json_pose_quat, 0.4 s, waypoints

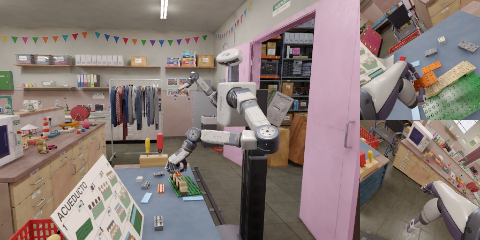R 339 -477 451, 0 0 -100, 100 0 0, 96, tips 15 -12 123, 21 106 124, 4 106 125, -13 107 122, -28 104 102. L 431 347 107, -8 -12 -99, -99 -13 9, 16, tips 17 -25 107, 17 -67 108, 6 -45 63, -10 -42 56, -22 -42 51. Base. Camera 491 1399 522, -7 -99 -13, -100 7 0
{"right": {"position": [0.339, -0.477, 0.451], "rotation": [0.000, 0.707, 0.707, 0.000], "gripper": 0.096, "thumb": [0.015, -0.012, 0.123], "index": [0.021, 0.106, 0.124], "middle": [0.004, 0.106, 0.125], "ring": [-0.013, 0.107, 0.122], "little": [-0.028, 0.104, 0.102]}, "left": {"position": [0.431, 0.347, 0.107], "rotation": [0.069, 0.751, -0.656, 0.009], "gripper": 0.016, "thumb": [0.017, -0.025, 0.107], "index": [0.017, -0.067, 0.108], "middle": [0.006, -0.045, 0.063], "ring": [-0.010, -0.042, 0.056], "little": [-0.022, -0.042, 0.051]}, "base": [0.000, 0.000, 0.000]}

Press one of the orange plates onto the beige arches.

{"left": {"position": [0.429, 0.344, 0.090], "rotation": [0.073, 0.754, -0.653, 0.008], "gripper": 0.000, "thumb": [0.017, -0.031, 0.104], "index": [0.018, -0.060, 0.105], "ring": [-0.010, -0.042, 0.057]}}
